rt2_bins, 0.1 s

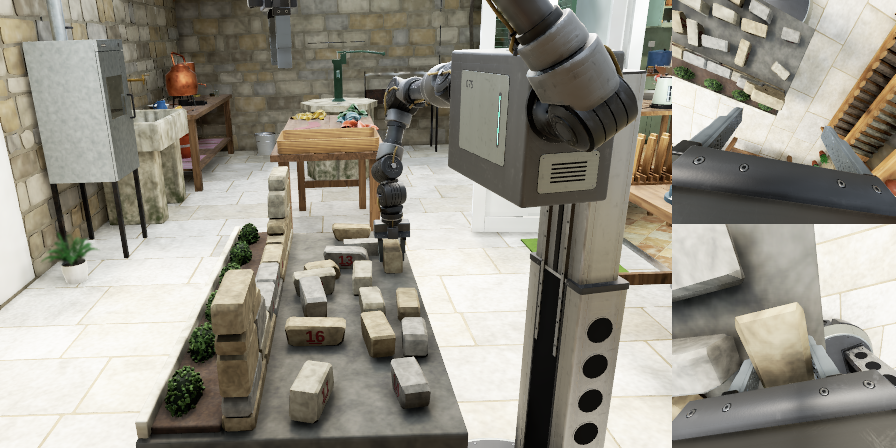R 168 -528 31, 0 0 -100, -98 18 0, 56. L 544 140 671, 0 0 -100, 0 100 0, 110. Base. Camera 629 1059 702, -17 -93 -32, -98 19 -3

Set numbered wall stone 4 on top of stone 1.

0 128 128 133 128 128 128 153 128 128 128 128 128 128 0 128 128 128
